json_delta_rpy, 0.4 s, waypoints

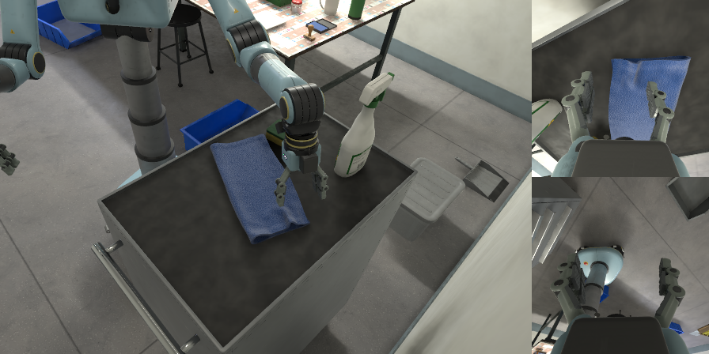R 516 -241 949, 0 0 -100, 0 -100 0, 104. L 624 532 1035, 14 11 -98, 36 -93 -5, 77. Camera 1144 423 1665, -67 4 -74, -2 100 7

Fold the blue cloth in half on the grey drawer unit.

{"right": {"position": {"x": -0.4, "y": -0.1, "z": 0.2}, "rotation": {"roll": 0.0, "pitch": -0.1, "yaw": 0.0}}, "left": {"position": {"x": -46.9, "y": -20.2, "z": 56.2}, "rotation": {"roll": -1.7, "pitch": -1.6, "yaw": -0.2}, "grip": 1.00}}
